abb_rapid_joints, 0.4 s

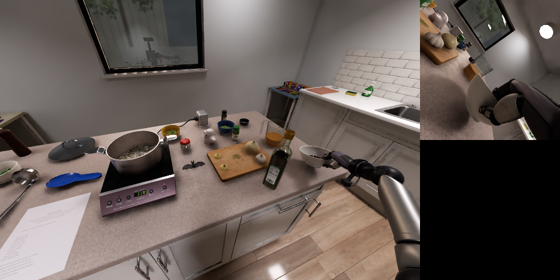R joints 143 111 58 65 -72 -45 -49, 400 -672 1007, 47 -14 -87, 86 -13 49, 0, tips 14 31 103, 17 43 105, 4 41 103, -10 41 102. Torso joints 775. Base. Head -19 35. Camera 133 -33 1465, 77 -26 -58, -32 -95 0
MoveAbsJ [142.6,110.8,58.4,65.3,-71.9,-44.7,-49.1], vmax, fine, tool0;
g_MoveTo 0.0;
Set_thumb [14.3,30.8,103.0];
Set_index [17.2,43.4,104.6];
Set_middle [3.6,41.4,103.2];
Set_ring [-10.3,41.0,102.4];
Set_torso [775.5];
Set_base [0.0,0.0,0.0];
Set_head [-18.8,35.4];

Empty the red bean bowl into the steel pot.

MoveAbsJ [139.9,110.7,64.6,67.5,-74.9,-47.4,-45.5], vmax, fine, tool0;
Set_thumb [17.3,66.8,81.0];
Set_index [15.2,20.4,90.6];
Set_middle [3.9,33.7,98.3];
Set_ring [-9.3,32.9,98.4];
Set_base [0.0,-0.1,0.0];
